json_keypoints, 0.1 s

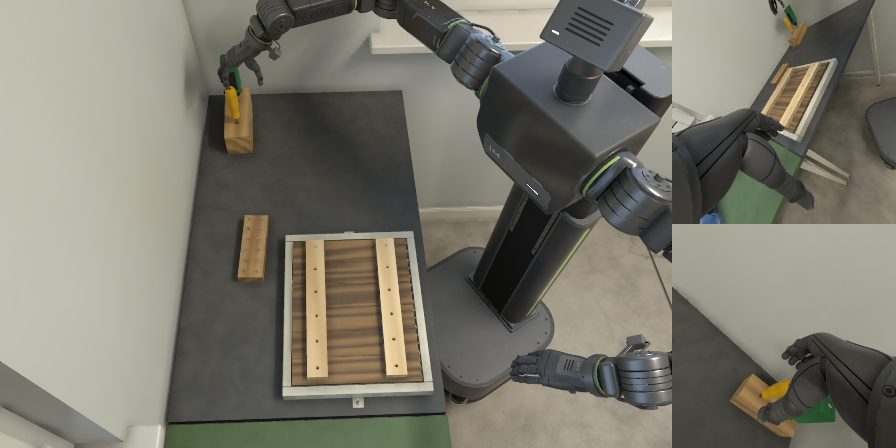R 459 -591 1043, 0 2 -100, 90 -44 -1, 68, tips 13 -1 104, 18 79 105, 4 80 105, -11 80 102, -23 78 90. L 332 341 1018, 0 0 -100, -50 87 0, 81, tips 13 10 103, 18 -89 104, 3 -90 105, -11 -90 102, -24 -88 86. Base. Camera 808 406 1993, -28 -46 -84, -85 53 0
{"right": {"points": [458.7, -593.3, 1163.4, 419.0, -571.4, 1043.7, 498.5, -610.2, 1043.0], "thumb": [13.0, -1.5, 104.2], "index": [18.3, 79.4, 104.8], "middle": [3.6, 79.8, 105.2], "ring": [-10.8, 80.1, 102.5], "little": [-22.6, 78.5, 90.4]}, "left": {"points": [331.5, 341.5, 1137.8, 306.5, 384.6, 1017.6, 356.7, 297.4, 1018.0], "thumb": [12.7, 10.4, 103.3], "index": [17.7, -89.1, 104.2], "middle": [3.3, -89.5, 105.2], "ring": [-10.5, -90.1, 102.1], "little": [-23.7, -87.9, 85.7]}, "base": [0.0, 0.0, 0.000]}

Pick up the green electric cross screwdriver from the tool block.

{"right": {"points": [446.8, -664.9, 1163.4, 406.8, -644.7, 1043.5, 487.0, -683.6, 1043.3], "thumb": [13.2, -1.7, 103.7], "index": [18.2, 79.6, 104.8], "middle": [3.7, 80.8, 105.0], "ring": [-10.8, 80.3, 102.5], "little": [-23.3, 80.0, 89.2]}, "left": {"points": [331.5, 341.5, 1137.9, 306.5, 384.5, 1017.7, 356.7, 297.4, 1018.1]}, "base": [0.0, 0.2, 0.000]}
